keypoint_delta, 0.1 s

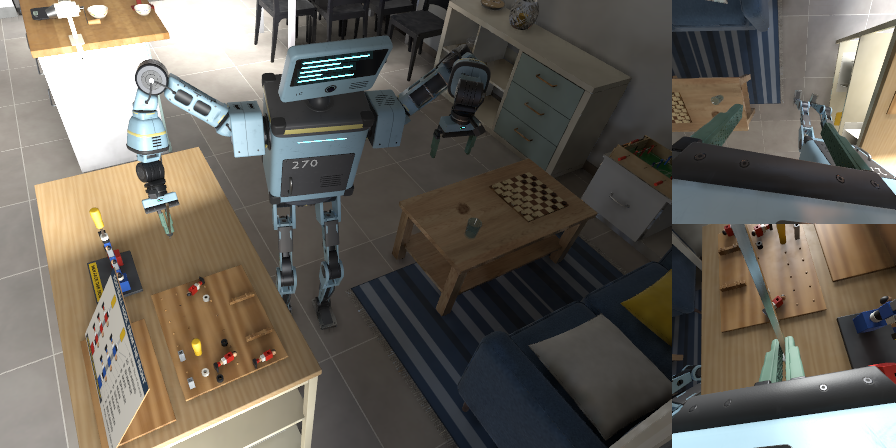R -483 1225 1147, 30 78 -55, -88 0 -48, 6. L 433 890 1236, 0 100 0, -97 0 -25, 110. Base. Camera 1403, 5 71 70, 100 -8 0

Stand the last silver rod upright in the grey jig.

R435510520512467467522467472 L499500500501500500501499500 B500500500
